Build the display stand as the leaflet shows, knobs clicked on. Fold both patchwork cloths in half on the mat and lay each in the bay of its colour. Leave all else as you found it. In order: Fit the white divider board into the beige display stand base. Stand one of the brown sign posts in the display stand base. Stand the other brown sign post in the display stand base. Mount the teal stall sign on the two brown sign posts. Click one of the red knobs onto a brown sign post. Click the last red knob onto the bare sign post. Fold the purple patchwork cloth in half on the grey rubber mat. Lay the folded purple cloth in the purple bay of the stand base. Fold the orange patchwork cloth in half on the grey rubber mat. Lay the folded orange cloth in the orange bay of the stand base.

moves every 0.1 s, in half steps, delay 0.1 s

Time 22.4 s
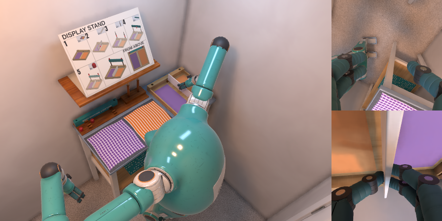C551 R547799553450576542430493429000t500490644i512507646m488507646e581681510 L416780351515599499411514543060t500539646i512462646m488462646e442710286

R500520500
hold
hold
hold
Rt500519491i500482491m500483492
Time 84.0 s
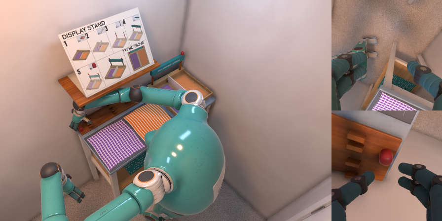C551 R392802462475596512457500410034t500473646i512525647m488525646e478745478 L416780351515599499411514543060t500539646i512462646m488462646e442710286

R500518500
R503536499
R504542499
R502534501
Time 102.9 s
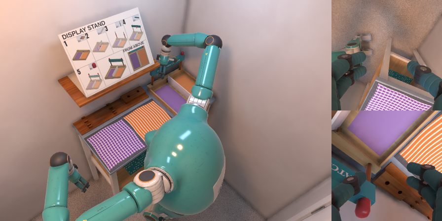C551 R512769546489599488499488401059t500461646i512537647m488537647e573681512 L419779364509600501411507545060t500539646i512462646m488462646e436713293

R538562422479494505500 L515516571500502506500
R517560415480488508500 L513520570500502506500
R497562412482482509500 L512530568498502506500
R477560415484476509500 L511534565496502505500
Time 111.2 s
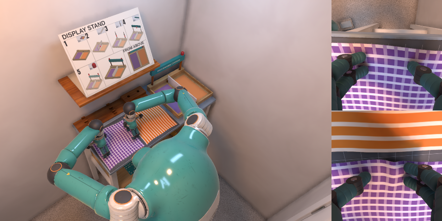C551 R470813459501600499565499424045t500470644i512532646m488532646e538753489 L431812427501600499435501576059t500539645i512462646m488465647e409741358

Rt500509498i500489498m500489498 Lt500485498i500511499m500511498
Rt500507499i500489499m500488499 Li500511499m500512498
Rt500506499i500489498m500489498 Lt500488498i500513499m500509499
Ri500491499m500490499 Lt500490498i500515498m500507499
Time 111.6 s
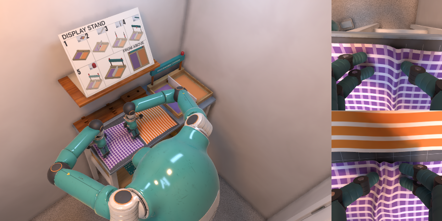C551 R470813459501600498566498425027t500481642i512524645m488526645e538753489 L431812427501600499435501576041t500528644i512464646m488475645e409742358

Rt500504500i500492499m500490499 L497508502500500500500t500492498i500516498m500506499
Rt500504500i500493499m500490499 Lt500494499i500516498m500506499
Rt500504500m500489499 Lt500495500i500516499m500505500
Rt500504499i500496499m500488498 Lt500496500i500514499m500505500
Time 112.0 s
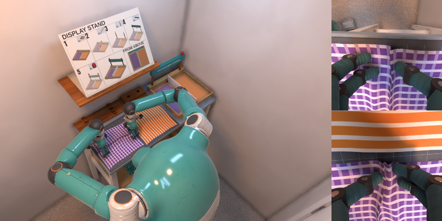C551 R470813459501600498566498425015t500486642i512515644m488522645e538753489 L432813427501600498435502576025t500518642i512470645m488482644e409742358

Rt500504499i500496500m500489498 Lt500496500i500514499m500504500
Ri500496500m500490498 Lt500496499i500515498m500504499
Rt500503500m500491499 Lt500496499i500515497m500504499
Rt500503500i500497500m500491499 Li500515497m500504499
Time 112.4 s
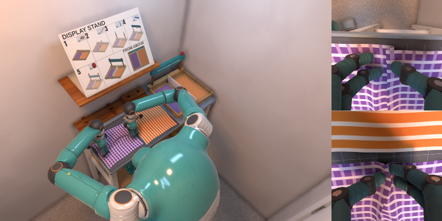C551 R470813459501600499566498425006t500490641i512511644m488516645e538753489 L432812427502600498435503576016t500513642i512474646m488487644e409742358

Rt500503500i500497500m500491499 Lt500497500
Rt500503499i500497499m500491498 Lt500497500i500510499m500503500
Rt500503499i500496499m500490498 Li500509499m500503500
Rt500503499 Lt500497499i500509499m500503500
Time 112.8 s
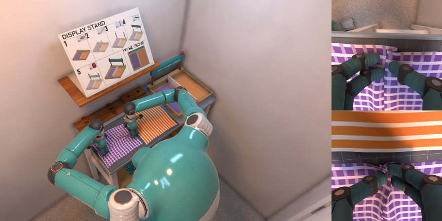C551 R470813459501600499566498425002t500492641i512509644m488513645e538753489 L431813427501600498435502576007t500510642i512482644m488491643e409742358

Lt500497499m500503500
Rt500504499i500496499 Lt500496499i500509498m500503500
Rm500493498 Li500508499
Li500508499m500502500
Ri500495499 Lt500497499i500509498m500502499
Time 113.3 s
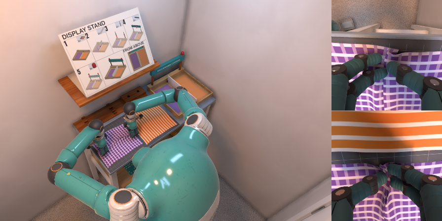C551 R470813459501600499566499424000t500493642i512509644m488511645e538753489 L431813427501600498435502576001t500508641i512485645m488494643e409742358

Lt500496499i500509498
Rt500505498m500492498 Lm500502500
hold
Li500509498m500502500
Lt500496499i500510498
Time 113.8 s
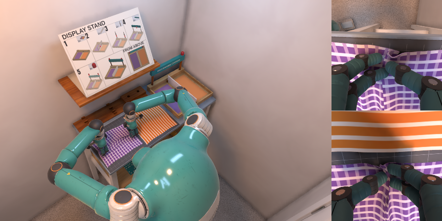C551 R470813459501600499565499424000t500492642i512508645m488510645e538753489 L431813427501600498435502576000t500507642i512486645m488496643e409742358

R500498503t500512494i500489495m500488495 L497498502t500490495i500515495m500507497
R500484503t500515493i500487494m500486494 L497484502501500502500t500487493i500518494m500509496
R500472500501500502500m500486494 L498470501t500487493i500513495m500511495
R502466499t500515492i500486494 L500466500503500500500
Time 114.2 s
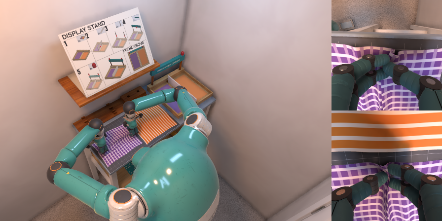C551 R470811460501600499565499424000t500493642i512508645m488508645e538752489 L431810428500600499435501576000t500503640i512497642m488498643e409741358

R502478499501500502500t500515492 L502478499i500508497
R500492500 Lm500511495
Rm500486494 Lt500505505i500497504m500498503
Li500498503
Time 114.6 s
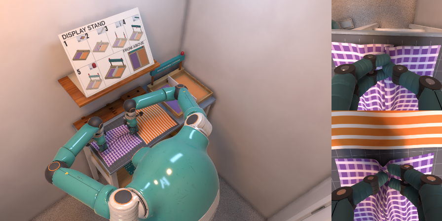C551 R470807459500600500565500424000t500493642i512508645m488508645e538750490 L431806427500600500435500576000t500503641i512497643m488498643e408738357

Lt500506504i500496503m500496503
Rt500516492 Lt500514502i500486501m500485501
Ri500486494 Lt500521501i500478501m500477501
Lt500521500i500479500m500478500
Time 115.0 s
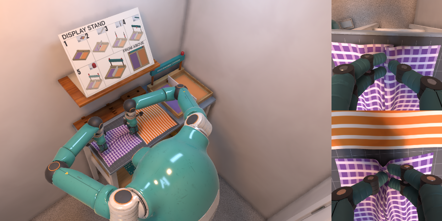C551 R470807459500600500565500424000t500493643i512508645m488508645e538750490 L431806427500600500435500576016t500518646i512484647m488485647e408738357

Ri500485493 Li500486500m500485500
Rt500516491
Rm500485493 Lt500502500
hold
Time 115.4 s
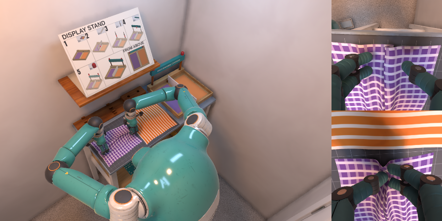C551 R470807459500600500565500424000t500493643i512508645m488508645e538750490 L431806427501600500435501576044t500531646i512470647m488470647e408738357

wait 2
R500512500499500498500 L502514496
R500524500 L505524493497500500500
R500522500499500498500 L505526493
R498514501 L503522498
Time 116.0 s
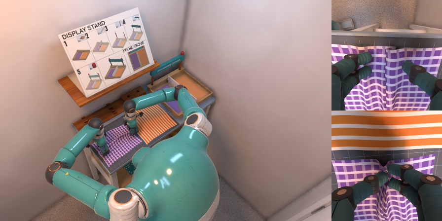C551 R470810459501600499565499424000t500493643i512508645m488508645e538751490 L432809427501600499435501576044t500531646i512470647m488470647e408740357

R500512500 L502520499
R499510498 L500516500
L498510501
R502508499
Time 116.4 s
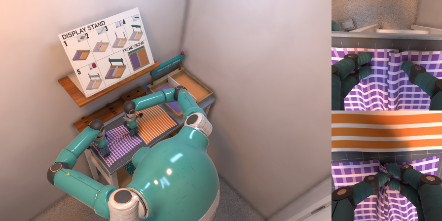C551 R470811459501600499565499424000t500493643i512508645m488508645e538752489 L432812426501600499435501576044t500531645i512470646m488470647e409741358

hold
Lm500501500
hold
hold
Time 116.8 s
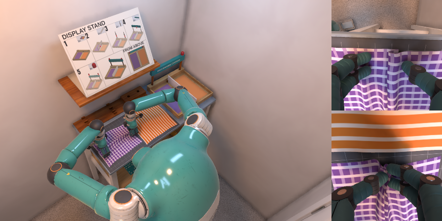C551 R470812459501600499565499424000t500493643i512508645m488507645e538752489 L432812426501600498435502576044t500531645i512470646m488469647e409742358

hold
Rt500515492i500486494m500487494 Lt500496500i500504500m500505500
Rt500513494i500488495m500489495 Li500505500
Rt500511495i500490496m500490496 Lt500495500
Rt500510495m500491496
Ri500491496 Lt500495500i500505500m500506500
Rt500509496m500492497 Lt500494500i500501500
Lt500499500m500506500
Rt500508497i500492497 Lt500496499i500503499m500503499
Lt500491497i500507498m500508498
Lt500486496i500511498m500511497
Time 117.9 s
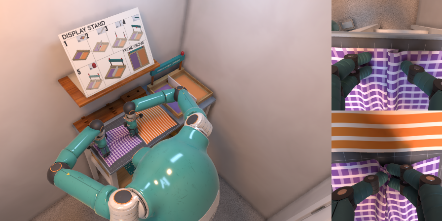C551 R470812459501600499565499424000t500493643i512508646m488508646e538752489 L432812426501600499435501576041t500529646i512471646m488470647e409742358

Lt500486496i500510498m500512497
Ri500491496 Lt500491498i500508499m500512498
R498500501 Lt500494499i500509499m500510499
Lt500495499m500506499
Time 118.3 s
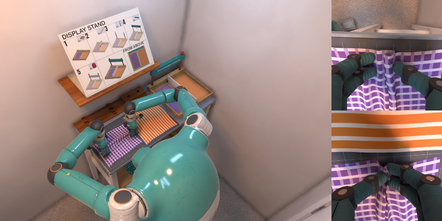C551 R470812459501600499565499424000t500493643i512508646m488508646e538752489 L432813426501600498435502576021t500516642i512476645m488480644e409742358

Li500511498m500505499
Lt500496499i500512498m500504499
Lt500496499m500504500
Lt500496499i500509499
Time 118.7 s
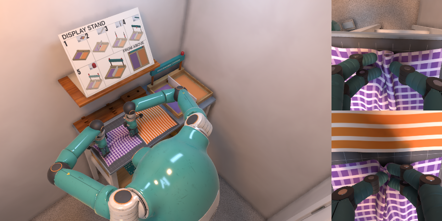C551 R470812459501600499565499424000t500493643i512508646m488508646e538752489 L432813426501600498435502576012t500512642i512480645m488486644e409742358

Lt500496499m500503500
Lt500496499i500506499m500504499
Lt500496499i500507499
Lt500495499
Lm500504499
R500500500t500510495i500490496m500490496 L497504500t500493498i500509498m500506499
R500490500t500517491i500484493m500485493 L497494500t500486493i500515495m500511496
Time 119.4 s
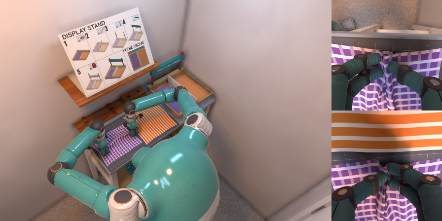C551 R470812459501600499565499424000t500493643i512508646m488508646e538752489 L432813426501600498435502576006t500510642i512485645m488488644e409742358

R500480500t500518490i500484492 L497478500503500500500t500485493i500515495m500512496
R498476501501500502500i500484492m500484492 L498468501t500487493i500513495m500512495
R498478501 L500470500501500502500
R500488500 L500482500t500486493i500513495m500512495
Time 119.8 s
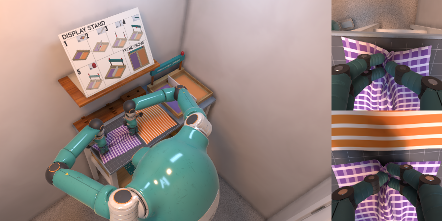C551 R470809459500600500565499424000t500493643i512508646m488507646e538751490 L432809426501600500435501576000t500506641i512489644m488491644e408740357

hold
hold
Li500514495m500513495
R503498498 L502498499
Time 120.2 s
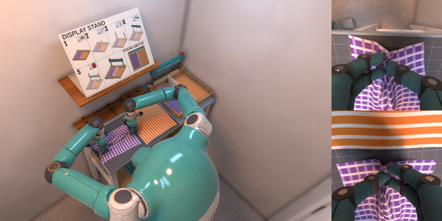C551 R470807459500600500565500424000t500493643i512508646m488507646e538750490 L432806426500600500435500576000t500506642i512489645m488491644e408738357

R515484483498500497500 L515484483496500495500t500485492i500514494
R530466467492500493500 L530466467491500492500i500514494m500513494
R540452453487500490500 L540452453490500490500
R545444447486500488500 L546446446486500488500
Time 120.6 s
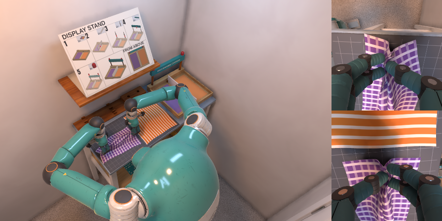C551 R474802454503600496565495424000t500493643i512508646m488507646e539749491 L436801421504600496435506576000t500507642i512490645m488491645e407737356

R548444444484500487500 L548444444484500487500
R546444446484500487500e498474507 L549444446484500487500
R540452453489500489500e496460508 L541450452486500488500
R532462462490500490500e497468505 L532462462490500490500
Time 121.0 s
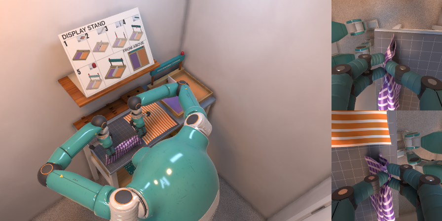C551 R485789442512598485564481426000t500494643i512508646m488507646e539744492 L447789409512598485436519574000t500507642i512489645m488491645e404732352

R518478478 L518478478493500495500
R507494492
L501500502499500498500
hold
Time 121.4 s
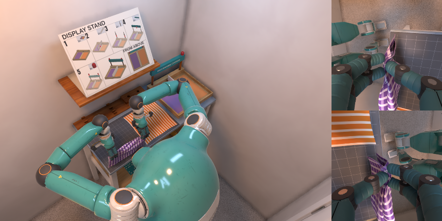C551 R488785438515597482563476426000t500494643i512508646m488507646e539740493 L450785405515597481437524574000t500507642i512489645m488491645e404730351

hold
hold
hold
R500502500
